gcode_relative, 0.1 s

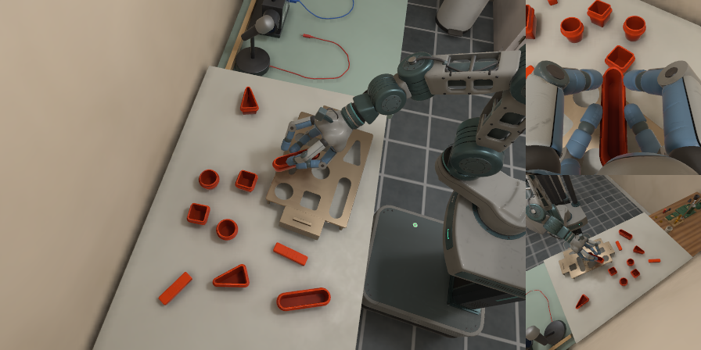R 642 83 135, 63 48 -61, 9 -83 -56, 42, tips 0 -30 157, 29 0 156, 0 31 157, -31 0 157. Base. Camera 584 534 961, 13 -41 -91, -95 -32 1

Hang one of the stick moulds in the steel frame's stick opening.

G91 G1 X-13.0 Y3.0 Z0.2 A0.0 B0.3 C4.0 S39.0
